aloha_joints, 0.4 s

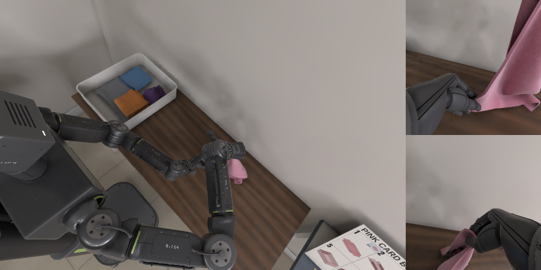R joints 77 59 -77 110 39 -78 85, 588 -284 1044, 22 5 -97, 86 -49 17, 1, tips 15 34 104, 18 48 106, 4 47 105, -10 42 103, -24 44 92. L joints 44 -12 -85 63 -14 -63 146, 521 -229 843, 39 -66 -65, -85 -53 3, 0, tips 12 -33 106, 17 -47 107, 4 -42 106, -11 -38 102, -23 -39 92. Torso joints 760. Base. Camera 188 -357 1828, 40 24 -89, 70 -70 13
[0.774, -0.213, -1.487, 1.099, -0.245, -1.091, 2.541, 0.00, 0.012, -0.033, 0.106, 0.017, -0.047, 0.107, 0.004, -0.042, 0.106, -0.011, -0.038, 0.102, -0.023, -0.039, 0.092, 1.335, 1.032, -1.342, 1.922, 0.679, -1.363, 1.487, 0.01, 0.015, 0.034, 0.104, 0.018, 0.048, 0.106, 0.004, 0.047, 0.105, -0.010, 0.042, 0.103, -0.024, 0.044, 0.092, 0.760, 0.000, 0.000, 0.000]

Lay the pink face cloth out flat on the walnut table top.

[0.876, -0.055, -1.514, 1.366, -0.102, -1.170, 2.327, 0.00, 0.014, -0.055, 0.098, 0.017, -0.032, 0.101, 0.004, -0.036, 0.103, -0.011, -0.039, 0.102, -0.023, -0.039, 0.092, 1.348, 1.077, -1.259, 1.901, 0.870, -1.271, 1.475, 0.00, 0.014, 0.046, 0.098, 0.017, 0.039, 0.103, 0.004, 0.044, 0.104, -0.010, 0.042, 0.103, -0.023, 0.044, 0.092, 0.760, 0.000, 0.000, 0.000]
